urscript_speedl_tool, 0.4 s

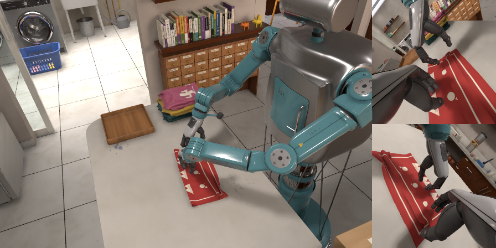R -16 850 949, 14 99 9, -82 16 -55, 55, tips 15 12 125, 21 82 126, 4 82 125. L -50 873 833, 0 100 0, 49 0 -87, 23, tips 15 -28 124, 21 -66 126, 4 -66 125. Base. Camera 899, -4 61 79, 100 7 0

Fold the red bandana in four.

speedl(in_tool([-0.003, 0.020, 0.018, 0.07, -0.01, 0.00]), a=5) # right
rq_move(91) # right
set_thumb([0.000, 0.000, 0.000]) # right
set_index([0.000, 0.000, 0.000]) # right
set_middle([0.000, 0.000, 0.000]) # right
speedl(in_tool([-0.002, 0.005, 0.013, 0.00, 0.00, 0.00]), a=5) # left
rq_move(194) # left
set_thumb([0.000, 0.000, 0.000]) # left
set_index([0.000, 0.000, 0.000]) # left
set_middle([0.000, 0.000, 0.000]) # left
set_base([0.000, 0.000, 0.000])
